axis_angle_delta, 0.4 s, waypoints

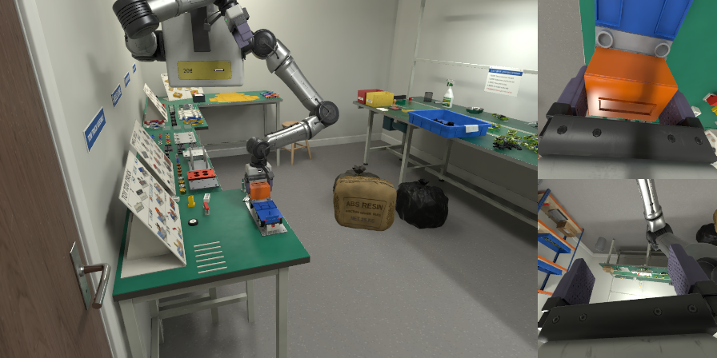R 207 166 647, 16 43 -89, -95 -16 -25, 94. L 253 202 89, 0 0 -100, 25 -97 0, 79. Base. Camera 1505 200 674, -92 3 -40, 4 100 -1

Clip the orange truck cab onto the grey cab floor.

right position: 0.0 0.0 0.0
left position: 0.0 -0.1 -0.9; gripper: 7.0
base: 0.0 0.0 0.0
